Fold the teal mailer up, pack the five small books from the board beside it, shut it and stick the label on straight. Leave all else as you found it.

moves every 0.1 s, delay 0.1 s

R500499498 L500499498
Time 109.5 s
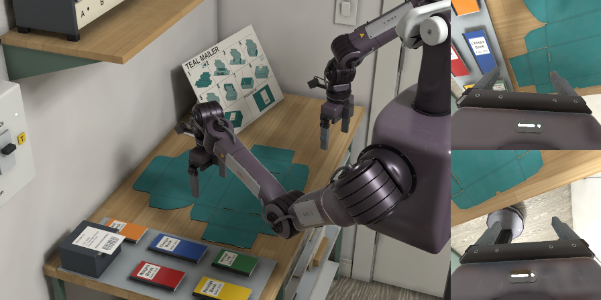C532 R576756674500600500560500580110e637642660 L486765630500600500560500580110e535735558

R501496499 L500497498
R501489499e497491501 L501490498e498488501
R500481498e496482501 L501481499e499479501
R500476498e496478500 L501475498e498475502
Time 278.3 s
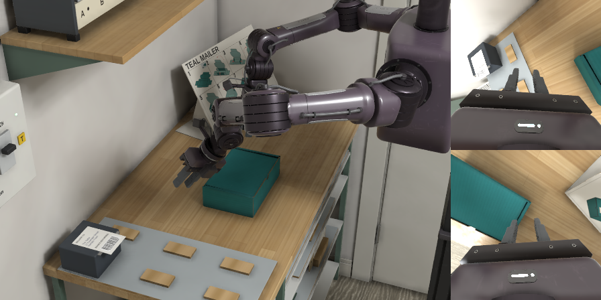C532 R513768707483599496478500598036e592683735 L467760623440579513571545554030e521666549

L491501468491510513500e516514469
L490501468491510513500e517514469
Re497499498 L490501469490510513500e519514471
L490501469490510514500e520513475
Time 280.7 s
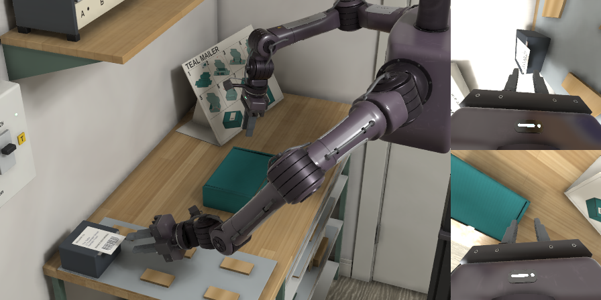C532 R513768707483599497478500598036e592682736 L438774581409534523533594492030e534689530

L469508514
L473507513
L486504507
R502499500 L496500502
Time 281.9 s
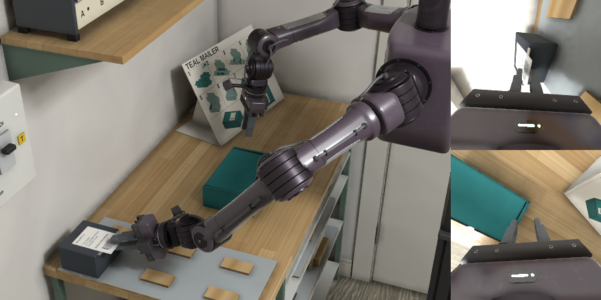C532 R513768707483599497478500598036e592682736 L426777586409534524533594492007e530694539

hold
hold
hold
hold
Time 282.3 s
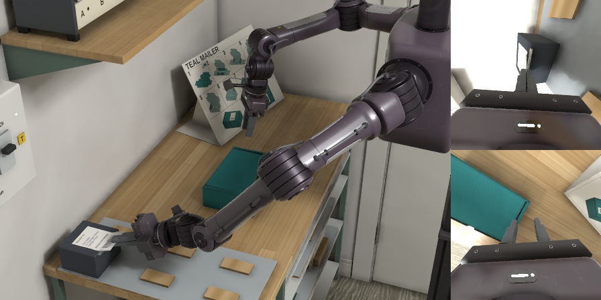C532 R513768707483599497478500598036e592682736 L426776586409533524532594491000e529694539

L503484499
L503466500
L505455502
L511457507e508478482
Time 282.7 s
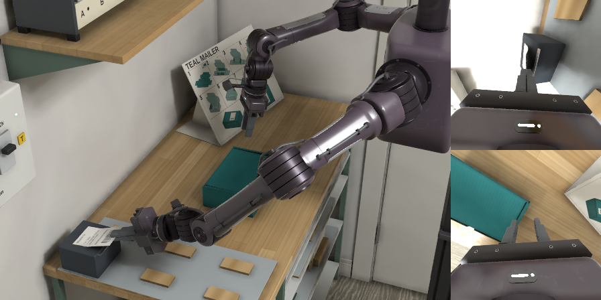C532 R513768707483599497478500598036e592682736 L426770586409534524533594491000e531690535

L522471519e503485491
L532488530
L537497536
L539500536
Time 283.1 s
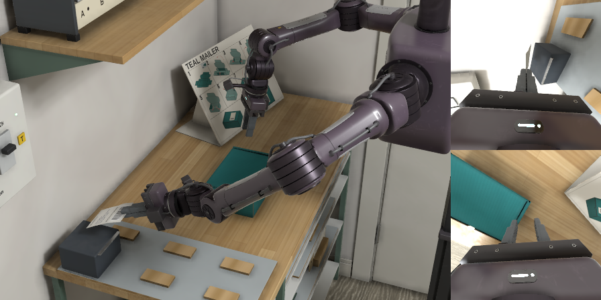C532 R513768707483599497478500598036e592682736 L435757593409534524533594492000e534683528

L540500536
L540500536
L540500536500501501500e489507517
L540500536
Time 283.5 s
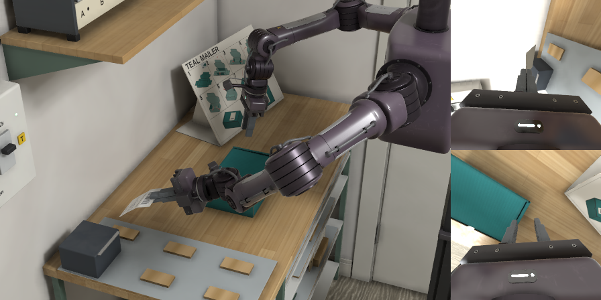C532 R513768707483599497478500598036e592682736 L452757609409535524534594492000e532686531

L539500536
L540501536
L540500536
L540500536
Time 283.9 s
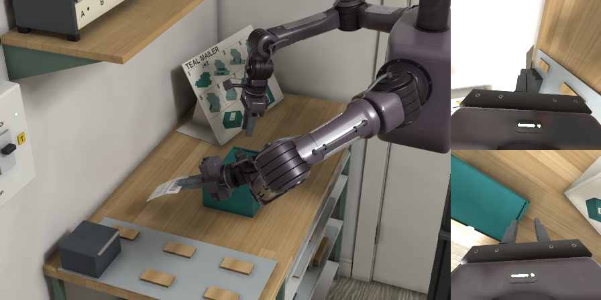C532 R513768707483599497478500598036e592682736 L469758624409534524533594491000e527691541

L540500535500501500500e489519545
L538500533e493521547
L527500524e498519538
L518500516e503519521
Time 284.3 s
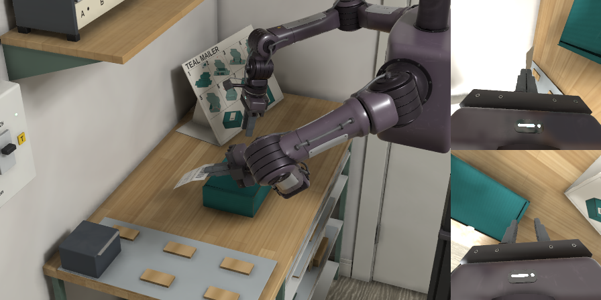C532 R513768707483599497478500598036e592682736 L485758639410535525533594491000e522698559

L516500514501501500500e518536499
L512499509501500500500e533551483
L509498504500499501500e537549483
L508498504e533538491
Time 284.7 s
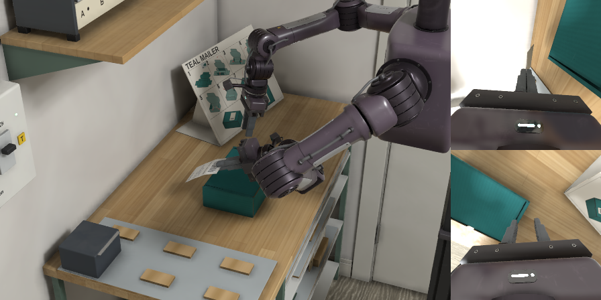C532 R513768707483599496478500598036e592682736 L492759646410535526534594491000e530713562

L509499507e527528499
L512499510e525524505
L522499521e540536517
L532500532e556544530
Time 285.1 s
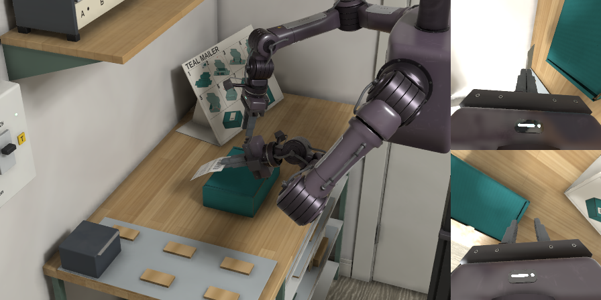C532 R513768707483599497478500598036e592682736 L496759649410535525534594491000e543727560

L534502539e557537539
L531504543e551525544
L526506545e548516546
L520506543e543509543
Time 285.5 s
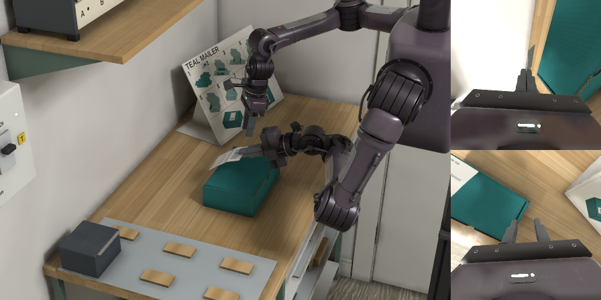C532 R514768707483598497478500598036e592682736 L509760665410535525533594491000e566743575

L512503526e526503527
L505500508
hold
hold
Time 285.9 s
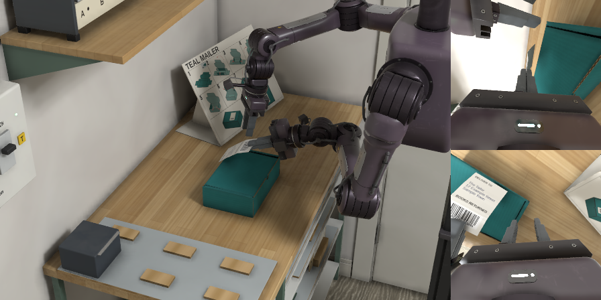C532 R513768708483598496478500598036e592682736 L514762678410535525533594491000e579745587

hold
hold
L501499498
hold
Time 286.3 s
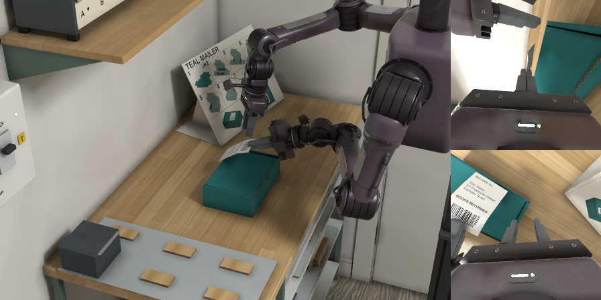C532 R513768707483599496478500598036e592682736 L514762677410534525533594491000e579745587

hold
hold
L505507497e508501499
R500500495 L509515495e518503497
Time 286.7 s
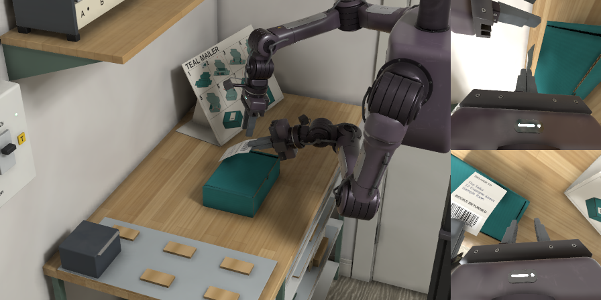C532 R513768707483598496478500598036e592682736 L514762677410534525533594491000e579745586

R493502479 L512517494e522503496
R486505460 L513516494e522502497
R483507451 L510516494e520501498
R483509452 L507516495e518500499
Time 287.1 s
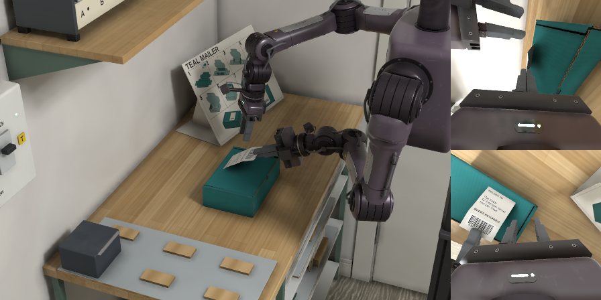C532 R510769699483598496478500598036e587683731 L519769676410534525533594491000e588747584

R486517463 L505514497e511500500
R492526475 L504512498
R497524488 L504510499
R500516497 L503508499
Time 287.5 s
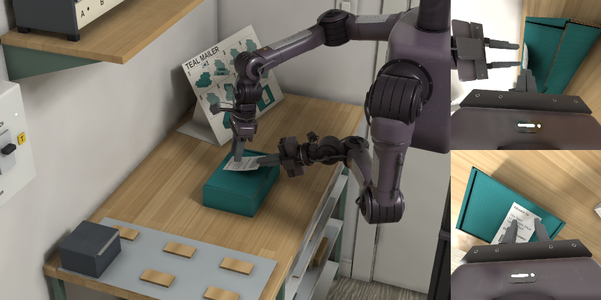C532 R504777682484599497478500598036e578688719 L521775674410534525533594491000e593747584

R501507500 L502504499
hold
hold
hold
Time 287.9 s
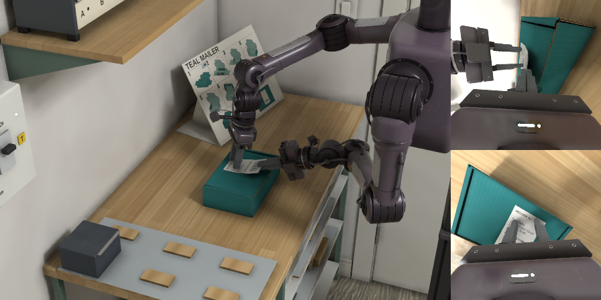C532 R504781682483598497478499598035e577690717 L521778674410534525533594491000e593747584

L501498499500500500513
L501496499
L501495499
L503494497
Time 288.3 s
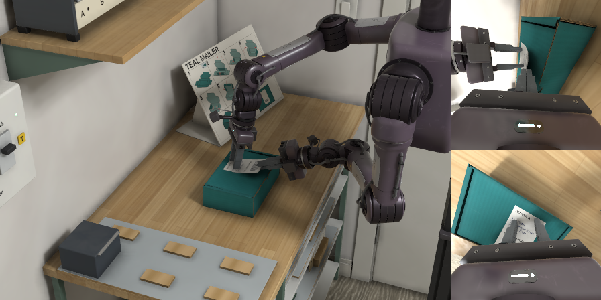C532 R504781682483599497478499598035e577690717 L521777674410534525533594491000e593747584

L513489484500500499500e512500486
R501503500 L521485469500500498500e530499473
L508485457499499496500e527497465
R503501499 L487488452499499495500e507497462
